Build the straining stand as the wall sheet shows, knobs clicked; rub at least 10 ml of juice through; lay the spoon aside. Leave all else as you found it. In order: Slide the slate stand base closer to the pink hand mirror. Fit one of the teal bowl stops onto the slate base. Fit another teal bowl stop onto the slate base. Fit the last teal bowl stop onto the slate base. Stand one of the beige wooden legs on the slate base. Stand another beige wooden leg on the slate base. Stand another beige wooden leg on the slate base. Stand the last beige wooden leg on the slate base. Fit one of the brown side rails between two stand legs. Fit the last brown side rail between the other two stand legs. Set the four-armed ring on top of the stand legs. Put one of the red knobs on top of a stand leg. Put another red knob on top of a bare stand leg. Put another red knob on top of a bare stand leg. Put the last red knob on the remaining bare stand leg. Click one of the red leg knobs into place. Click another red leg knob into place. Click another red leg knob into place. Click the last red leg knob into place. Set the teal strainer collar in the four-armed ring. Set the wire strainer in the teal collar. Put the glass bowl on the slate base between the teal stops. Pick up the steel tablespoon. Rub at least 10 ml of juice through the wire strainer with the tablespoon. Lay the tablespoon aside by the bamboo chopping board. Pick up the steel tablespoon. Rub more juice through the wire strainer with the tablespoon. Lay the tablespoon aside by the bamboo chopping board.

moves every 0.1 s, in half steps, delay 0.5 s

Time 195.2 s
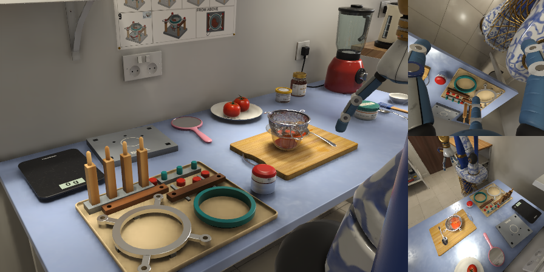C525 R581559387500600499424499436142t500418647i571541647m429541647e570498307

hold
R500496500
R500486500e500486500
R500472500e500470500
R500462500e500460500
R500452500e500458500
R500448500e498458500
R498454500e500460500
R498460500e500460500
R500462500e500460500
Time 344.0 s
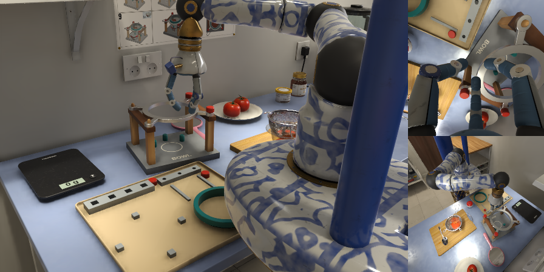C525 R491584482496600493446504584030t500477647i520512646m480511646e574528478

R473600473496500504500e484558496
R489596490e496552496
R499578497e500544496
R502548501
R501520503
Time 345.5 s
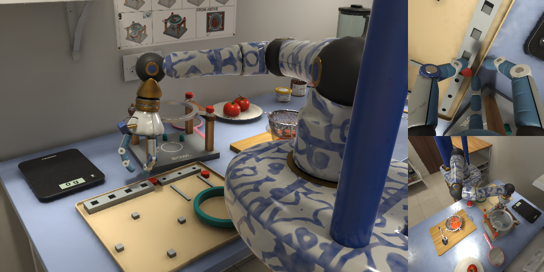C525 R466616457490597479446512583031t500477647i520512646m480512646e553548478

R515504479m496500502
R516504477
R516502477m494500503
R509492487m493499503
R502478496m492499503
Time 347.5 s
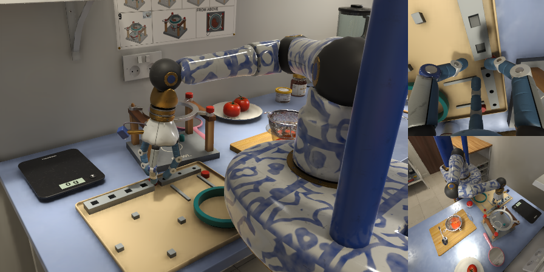C525 R476617451489599496518506598031t500477647i520512646m479512647e559547479

hold
R497500505503484499500t500501500i499499501m502499500
R494500508504466500500t500504499i496498499m506496498
R492500512506452501500t500501500i499499500m502499499e497494501
R491500513508442502500e497492501
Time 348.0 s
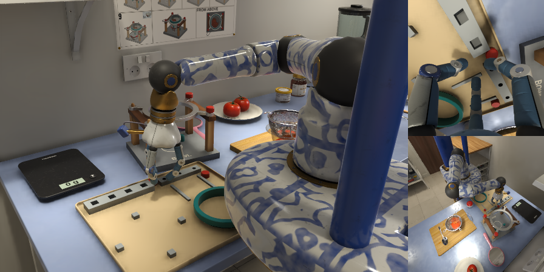C525 R477617451492600499539504592031t500477647i520512646m479512647e558546479

R490500515508440502500e499488502
R490500515507440504500e502490501
R491500513506442505500e506492501
R491500513506446505500e502490501
R494500512505456503500e502494501
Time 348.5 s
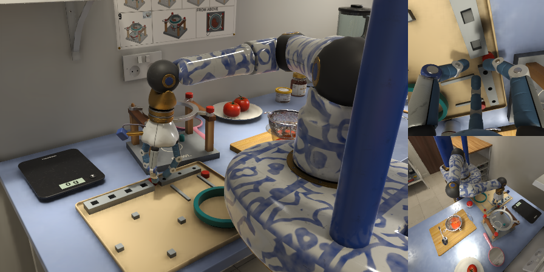C525 R476617453492600500511501599026t500479646i518510646m482510646e557545479

R495498509504468502500e504500500
R498498504501482503500e504498500
hold
hold
hold
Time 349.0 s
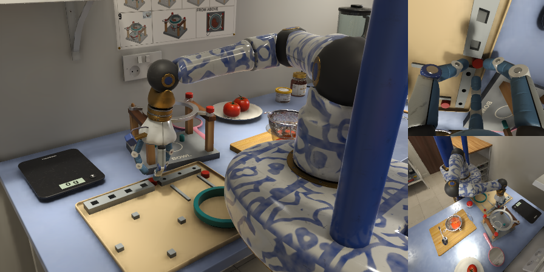C525 R473618457488599501458494591027t500478647i519511646m481511646e557542479

R498514499
R497524496
R499522497
R500516500
R500514500
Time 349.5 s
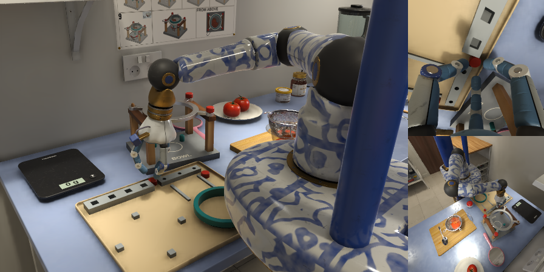C525 R473617458487599500448493585027t500478647i519511646m481511646e558542479

R500512500
hold
hold
hold
Rt500505500i496498500m503498500
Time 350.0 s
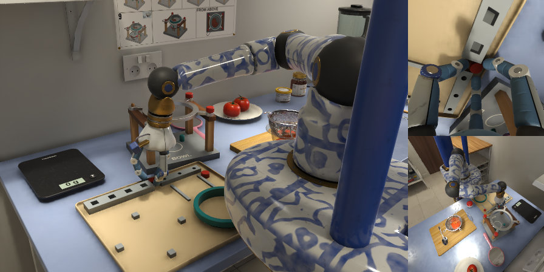C525 R472622458487599500448493585027t500478647i519511646m481511646e557544479

hold
Rt500505500i496498500m503498500
R500500500t500503500i500501500m504498500
Rt500504498i494497497m505497497
Rt500509496i487493494m511493494
Ri488493494
Rm510494495
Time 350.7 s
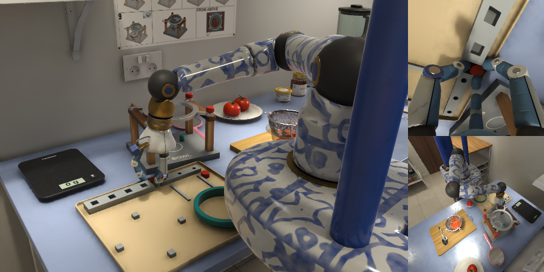C525 R472624458487599500448493585022t500482647i517510647m483510646e557544479

Ri490494495
hold
R500496500
R500490500e500498500
R500484500e500498500
R500480500t500509495i489493494m512494494e500496500
R500480500t500511494i488492493m513493493
R500480500t500512494i486492493m515492492
R500482500i486492492
Rt500506497i491495495
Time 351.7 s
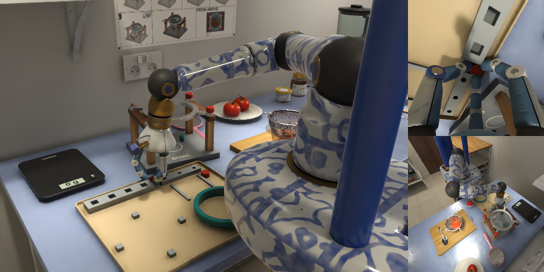C525 R472622458487599500448493585018t500484646i515509646m484509646e557544479

R500500500m506496497
Rt500493504i506504504m493504505
Rt500498502i500501502m499501502
Rt500491502i506504503m494504503
Rt500493501i505503501m495503501
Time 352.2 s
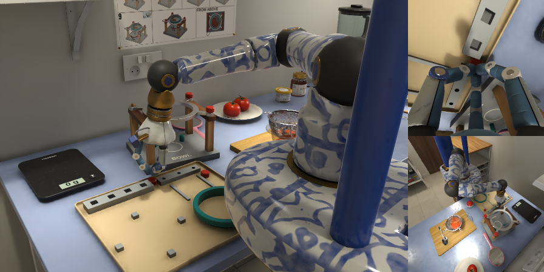C525 R472618458486599500448493585000t500492642i507503642m494504641e558542479

Rt500492501i505503501m495503501
Rt500492501i506503501m494503501
Ri506503501m494503501
Rt500496501i506503501m495503501
hold
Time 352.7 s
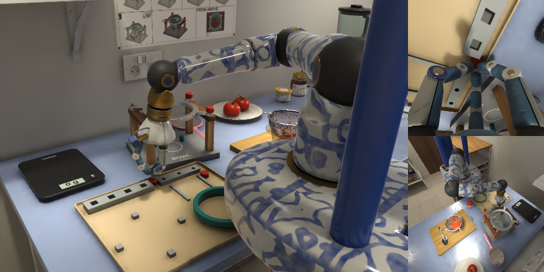C525 R472618458487599500448493585009t500486645i510506645m490506645e558542479

Ri502501501
hold
hold
R500512500504496500500
R501522498507492499500
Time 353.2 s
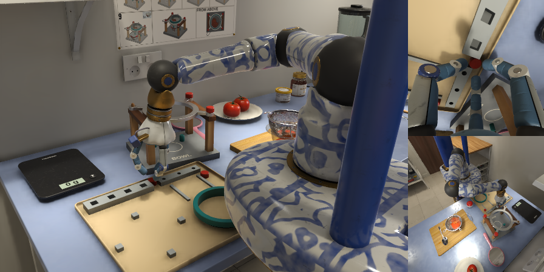C525 R472618458487599500448493585028t500476646i519511646m481511646e558542479

R500520500
R500514500
R500512500502500501500
R498510499
R498506499
R500502500
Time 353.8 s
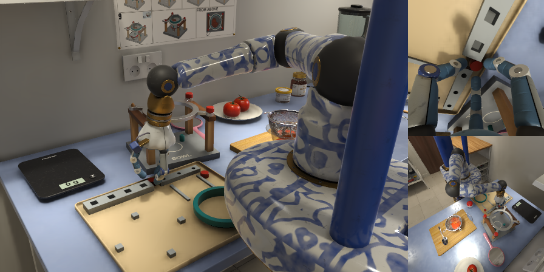C525 R472621458487599503445491583030t500475647i520511647m481511646e557543479

hold
hold
Rt500505502
hold
hold
R499504502
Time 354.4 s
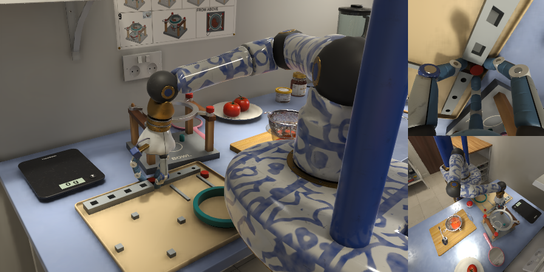C525 R472624458487599504445490583030t500476647i520511647m481511646e556544479

hold
Ri499499499
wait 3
Rt500495500i499498499
Rt500493499i500498499
Rt500494498
Rt500492499i500499500
Rt500490501i500501501
Rt500490503
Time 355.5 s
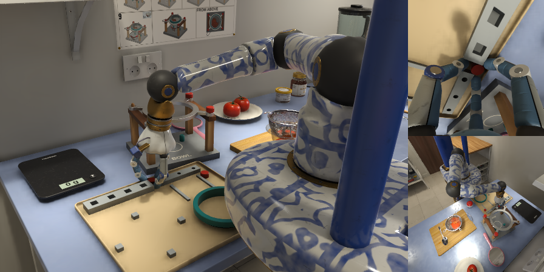C525 R472623457487599503445490583029t500478649i520512646m481511646e556544479

Rt500497503i500501501
Rt500504502
Rt500504502
Rt500505502
hold
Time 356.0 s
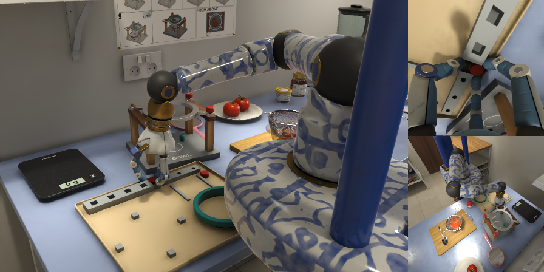C525 R472624458487599503445490583032t500472646i520510646m481511646e556544479

Rt500502501i500499499
R498506504500500500500t500499499
R497500505496500496500t500497498i500498498
R497492505493498492500t500495498i499497498
R499488502t500497498i500499499
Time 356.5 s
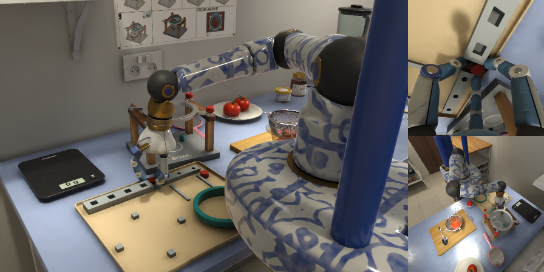C525 R472623457487599503445490583031t500474649i520512647m481511646e556543479

R500494500499500497500t500502499i500501501
R500498500t500505499
Rt500505499
hold
R500504500498500499500t500502500e503512499
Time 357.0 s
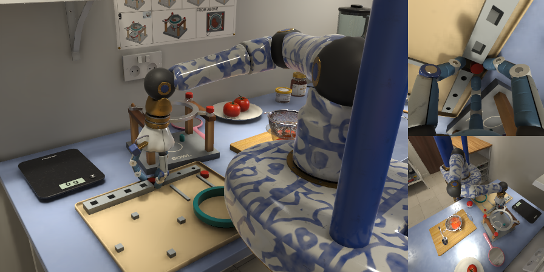C525 R472622458491600499444495583032t500472648i519510645m481511646e555543479

R500508500
R498508499499500497500t500501500
R498506499497500496500
hold
hold
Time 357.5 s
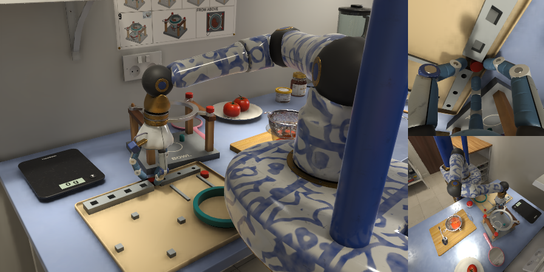C525 R472622458492600499444496583030t500476647i520511646m481511646e554542479

R500500500
hold
Rt500506501i499499500m503498500
hold
Rt500506501
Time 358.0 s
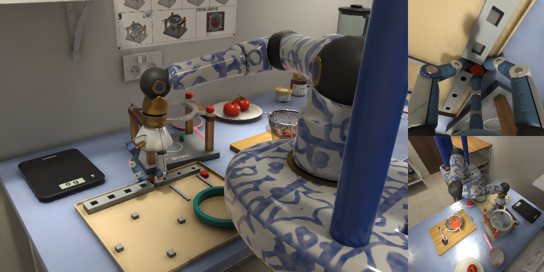C525 R472623458494600497444499583029t500477647i520511646m481511646e553544479

Rt500508499
Rt500509498
Rt500509498
Rt500510497i499500500
Rt500512496i498499501m500498501
Rt500514494
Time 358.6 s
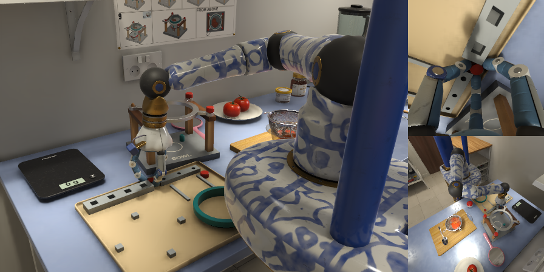C525 R472623458494600497444499583022t500483648i519510646m483510646e553544479

Rt500516492i497497501m501496500
Rt500517490i497495499m502494499
Ri497492498m502492498
hold
Rt500494499i502501500m498501500
Ri504502500m496502500
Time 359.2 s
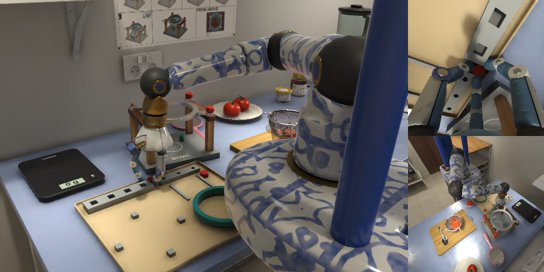C525 R472623457494600497444499583020t500488648i518512648m483511648e553544479

Ri505503500m495503500
Rt500494500m495503501
Rt500497501i501501501m500500501
Rt500499501i499500501m502499500
Ri496499501
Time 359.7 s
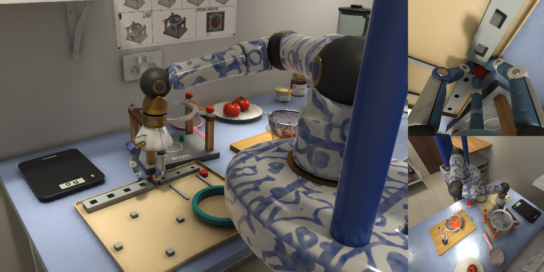C525 R472623458494600497444499583021t500488647i518513648m483512648e553544479

Rt500501500i495499500m502499499
Ri494498500
Ri495498499m501499500
hold
Ri500499498
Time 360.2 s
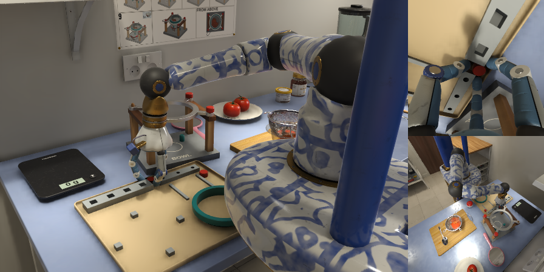C525 R472623458494600497444499583031t500481647i522515649m479515648e553544479

Ri505501499
R502500501502498501500i506501498
R504502497508496506500i506501499
R507502495512494511500i501500500
R504500496510494507500m499500500
Ri498497502m499499499
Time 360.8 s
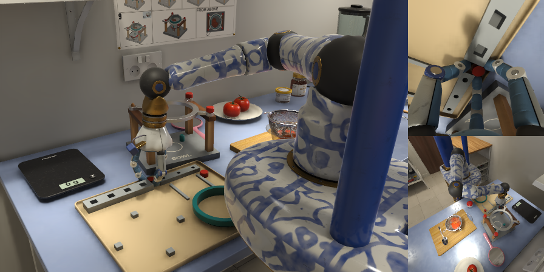C525 R472623458494600497444499583026t500482647i517514649m481513648e553544479

Ri496494501m498497499
Ri495492500m498496498
Rt500511499i495491499
Rt500512499i496490497m499496499
Ri497492496m501497501
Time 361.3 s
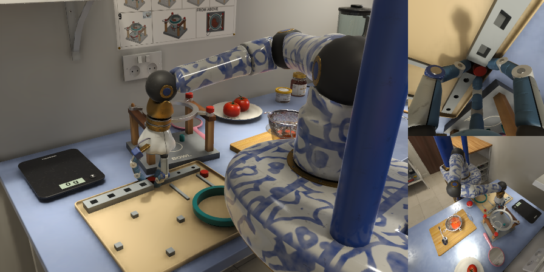C525 R473624458489599503441491580030t500482647i522516648m481514648e555543479

Rt500512497i501494497m503499502
Rt500516493i503495497m504500502
Rt500520490i503496497m505501501
R499500502499500502500t500522487i502494497
Rt500503497i498496500m499498498
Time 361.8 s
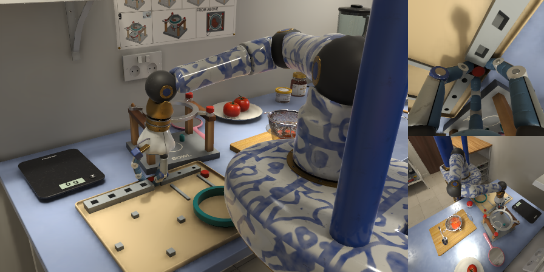C525 R472624457489599504441490580024t500488647i519513649m479512646e555543479

Rt500502496i495492501m496495497
Rt500502496i495488501m492493497
Rt500505496i494486500m494491497
Rt500509496i494485498m497491498
Rt500513495i496485495m501492499
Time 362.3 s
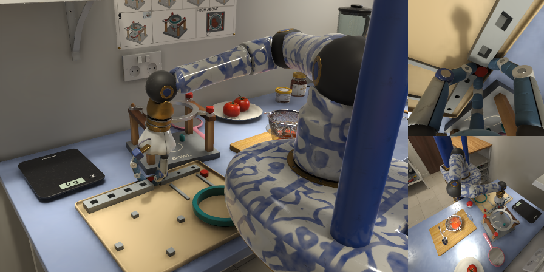C525 R473624457489599503441491580023t500494647i523518647m482516649e555543479

Rt500517494i500487495m505493501
R501500498499500497500t500521493i505490496m509495502
Rt500522492i507491496m511496501
R497502501496500496500t500524489i506490496m512495500
R496502503492500494500t500523485i503487495m511494497
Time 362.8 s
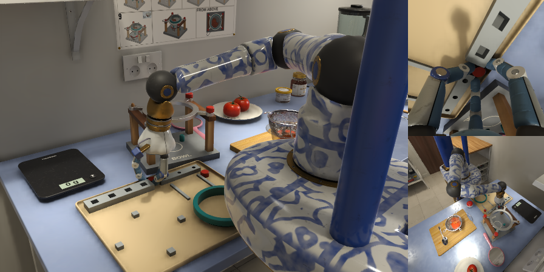C525 R472624458488599503441491580024t500489646i519514650m477512646e556543479

R495502502491498491500t500522482i499485495m509492494
R492502503491498491500
R494500504490498493500
R496498503491500491500t500500499i495496502m497496498
R496498503491500491500i491493502m494494498e481506497
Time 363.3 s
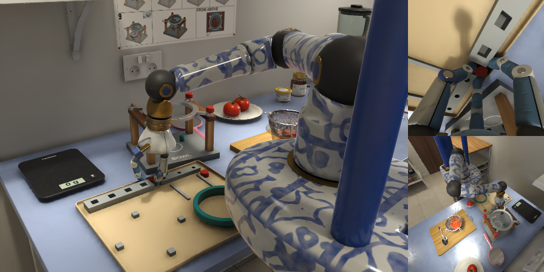C525 R473623457491600502441493581024t500493649i524517648m481515650e555543479

R497498501491498491500t500502498m493492497
R500496500495498493500t500506497i491491501m494491498
Rt500510496i493490500m497491499
Rt500515494i495490498m501492501
hold
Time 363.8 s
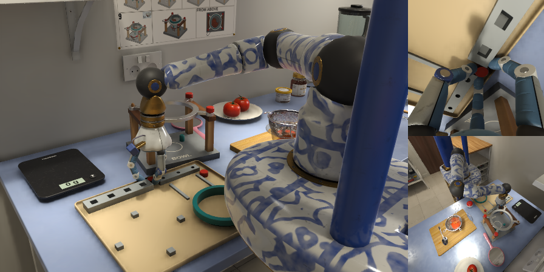C525 R473624457500600493442505581024t500493646i524516646m482515648e550543478

Rt500492500i507501498m507502501
Rt500488497i512503498m510502499
R500502500t500488497i512502498m512502498
Rt500489498i511501497m505500498
Rt500497501i503500496m502499497
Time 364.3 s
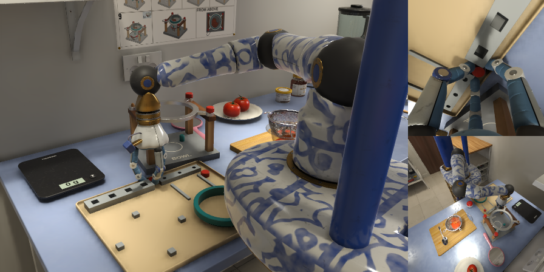C525 R472623458505599489441512580023t500490648i518514651m476512647e547543478

Rt500501502i493498497m497497497
Rt500503502i491498501m494496498
Rm492496500
Ri496499502m491497502
Ri497499501m493499504
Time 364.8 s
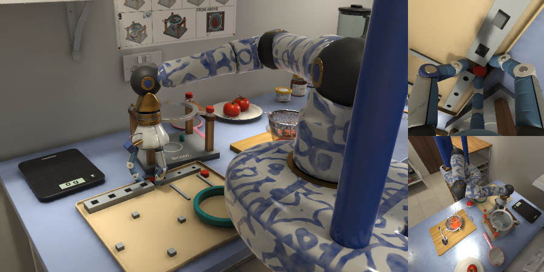C525 R473623458505599489441512580035t500477645i529515647m484515648e548543478

Ri498500501m499499504
Rm506501503
Rm511502501
Rt500505500i499500500m515503498
Rm516504494
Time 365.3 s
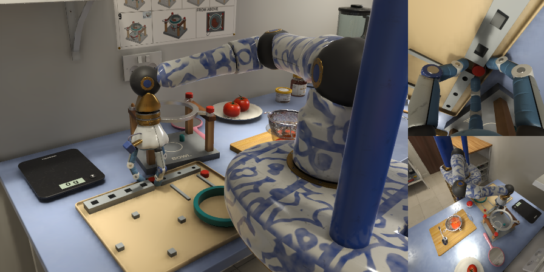C525 R472623458505599489441512580032t500478647i522514647m478511646e547543478

Rm508505495
Ri500500499m498505497
Rt500500499i500500499m491502497
Ri500499499m486499499
Rm483495501
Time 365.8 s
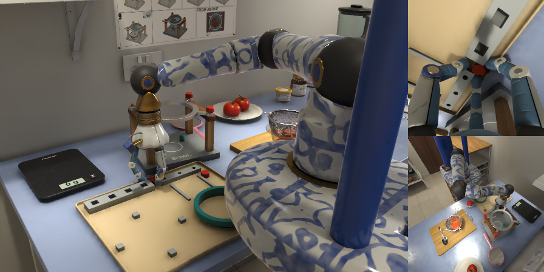C525 R473623458505599489441512580028t500479647i520514648m483513650e547543478

Ri500498500m495496502
Rm504499502
Ri500498501m511500502
Rm508500501
Ri500499501m504500500
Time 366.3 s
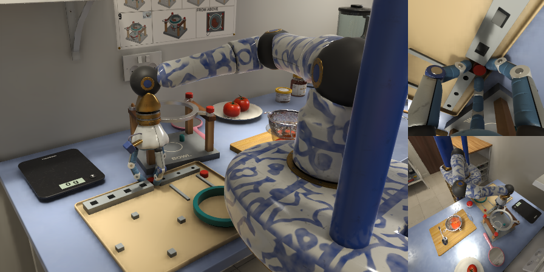C525 R472623458505599489441512580029t500483646i521514647m480516645e547543478

Ri500500501
Ri499501500m499500499
R501502498508500506500m499500500
R501502498517498511500i499502498
R503502499519498512500i500503498e513496502
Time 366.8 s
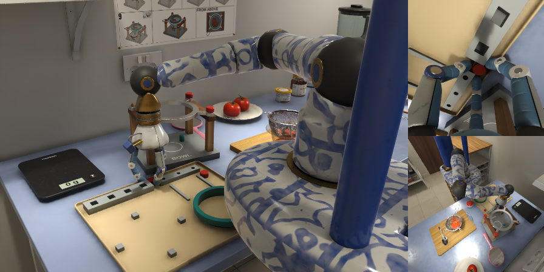C525 R472623458505599489441512580027t500483646i521513648m480513648e547543478

R503502499515498510500i501503498
R501502498510500507500i501503500
Ri502502501
Ri502502503
Ri502501504
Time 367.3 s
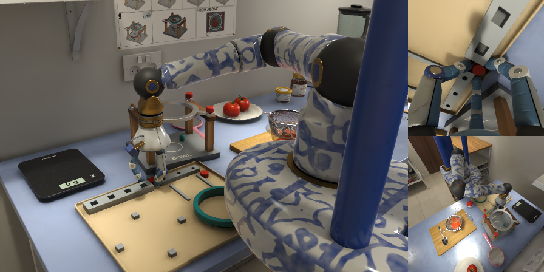C525 R472624458500600498440502580027t500483646i520514647m481513648e549542478

Rt500508500i504499501m498499499
Rt500527487i502499499
Rt500530482i500497497
Rt500531475i499495496
Rt500530470i498489495m497494499
Rt500528468i496481494m496489499
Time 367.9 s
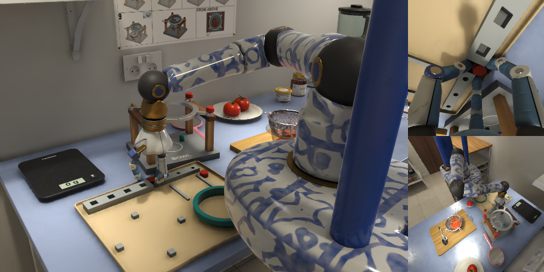C525 R473624458496600504440495580028t500483646i521515648m480513648e551542479

Rt500526469i493475492m495483498
Rt500516481i492474492m496481498
Rt500506494i491476492m498480497
hold
Rm504512502
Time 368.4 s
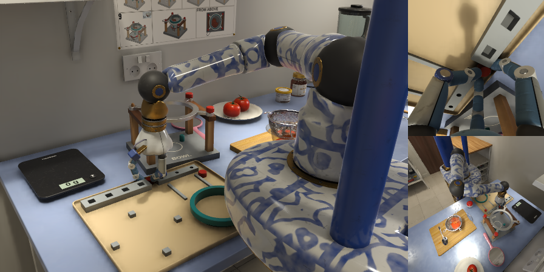C525 R473624457496600503440495580024t500502638i523521647m480518647e551542479

hold
Rm502515502
Rm500521502
R499498502m496523503
R499492502m493525504
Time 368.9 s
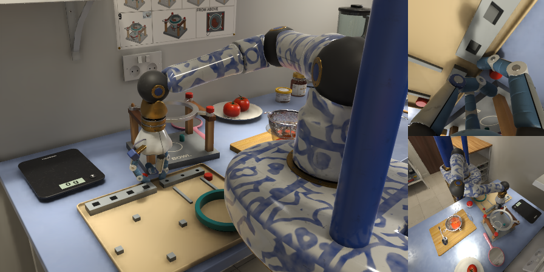C525 R472624458496600504441495580028t500525614i517499641m476498644e550542479

R501484503m491527504
R502476501m490527503
R500468500m492527502
R499460502
R499458502e504484504
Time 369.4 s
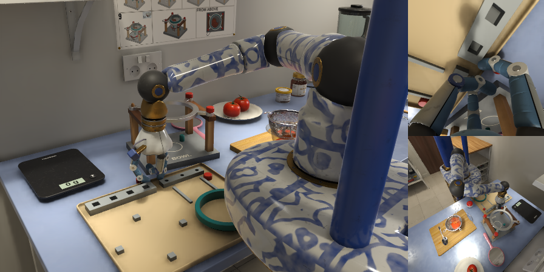C525 R473624457496600503441495581026t500524616i517503642m479505645e550542479

R500472500e503492504
R500490500
hold
hold
R504500496
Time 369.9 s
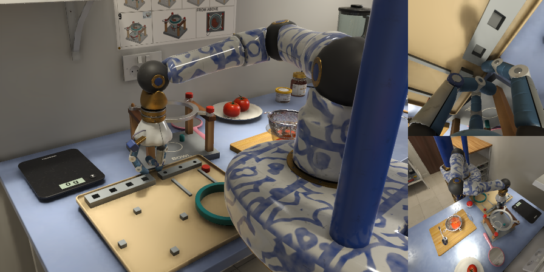C525 R473617458496600503441495581030t500524616i516510643m477514647e551538479

R509502491
R510504489
R510504489
R510504489
R508502488
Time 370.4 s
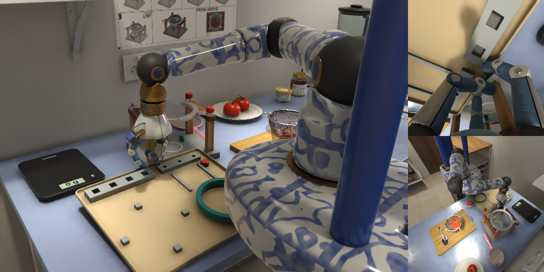C525 R472614458496600503441495581031t500524616i516510643m477516648e551537479

R505504494m506481498
Rm508477498
hold
hold
Rt500496505i499512506m497501499
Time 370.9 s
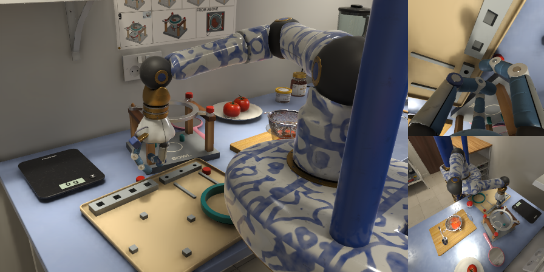C525 R475615455496600503441495581038t500524616i515500640m472532649e553537479

Rt500482521i512520508
Rt500475523
Rt500477516
Rt500477510
Rt500476507
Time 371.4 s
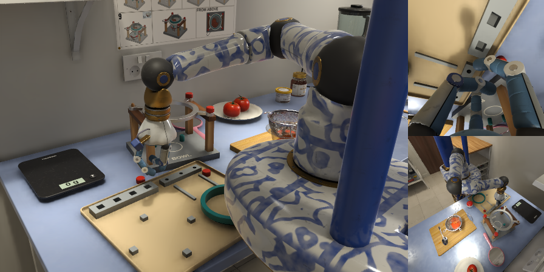C525 R475616454496600503440495580027t500524616i514495639m478513647e553537479

Rt500476505
hold
Rt500492501
Rt500497501
hold
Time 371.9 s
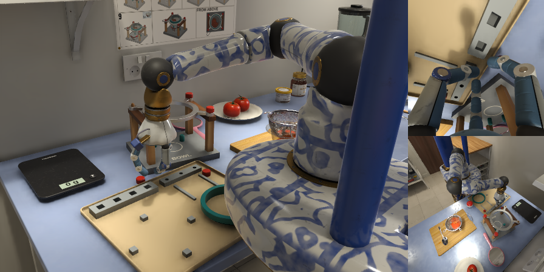C525 R475616454496600503440495580027t500495641i525515646m474515646e553537479

hold
R484498505499498497500
R470498512497494496500
R462498512497492496500e467510495
R462498512497494496500
R464498513498494495500
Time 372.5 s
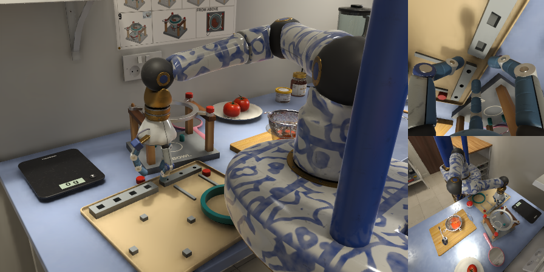C525 R475616454496600503440495580044t500470647i526515647m474515646e553537479

R469498513497494496500
R482498509
hold
hold
Rt500491500i491495500m509495500
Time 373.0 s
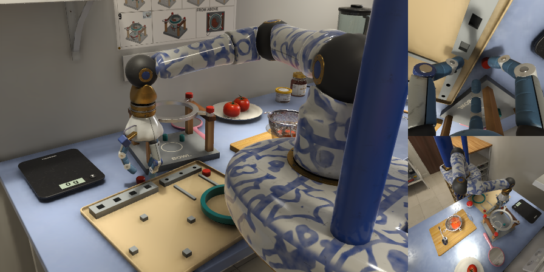C525 R467616457500600501436499577044t500470647i526515647m474515646e545538478

Ri489493501m511494501
Ri488493500m511493501
Ri492495500m508495500
Rt500499500i495497499
hold
